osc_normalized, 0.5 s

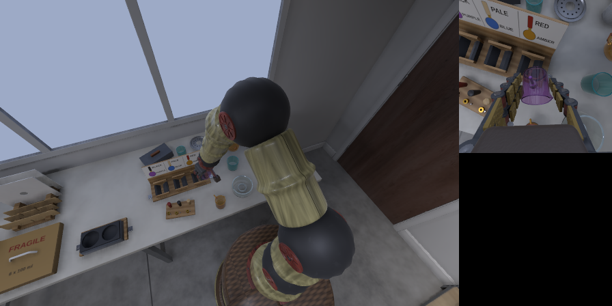R 549 83 995, 40 6 -92, 28 -96 6, 54. Base. Camera 44 163 1806, 55 -25 -80, -41 -91 0

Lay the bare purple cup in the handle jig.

[0.133, 0.638, -0.056, 0.262, -0.363, -0.237, 0.27, 0.000, 0.000, 0.000]
